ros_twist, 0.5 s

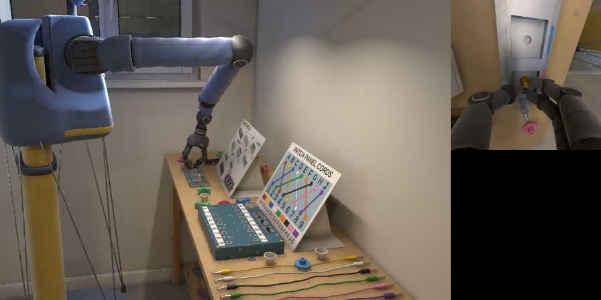R 596 11 899, -13 24 -96, -96 23 19, 9, tips 0 -17 176, 15 17 179, -15 11 176. Base. Camera -225 -1920 1566, 45 85 -27, 89 -46 2

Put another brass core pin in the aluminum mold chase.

twist: {linear: {x: 0.004, y: 0.000, z: 0.043}, angular: {x: 0.00, y: 0.00, z: 0.00}}
gripper: {position: 0.014}
thumb: {thumb_x: 0.000, thumb_y: -0.003, thumb_z: 0.001}
index: {index_x: 0.000, index_y: 0.003, index_z: 0.000}
middle: {middle_x: 0.000, middle_y: 0.009, middle_z: 0.002}
cmd_vel: {linear: {x: 0.000, y: 0.000}, angular: {z: 0.000}}
